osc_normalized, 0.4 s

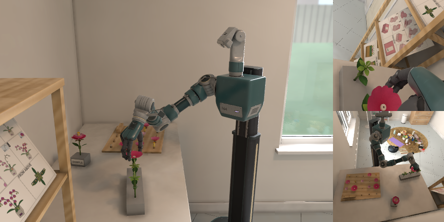R 656 -90 192, 1 0 -100, 97 24 1, 66, tips 15 7 124, 24 88 125, 6 87 125, -10 43 56, -22 42 51. Base. Camera 1376 856 727, -67 -69 -28, -72 69 0

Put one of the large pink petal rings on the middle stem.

[-0.012, 0.008, -0.046, 0.000, 0.000, 0.000, -0.06, 0.000, 0.000, 0.000, 0.000, 0.000, 0.000, 0.000, 0.000, 0.000, 0.000, 0.000, 0.000, 0.000, 0.000, 0.000, 0.000, 0.000, 0.000]
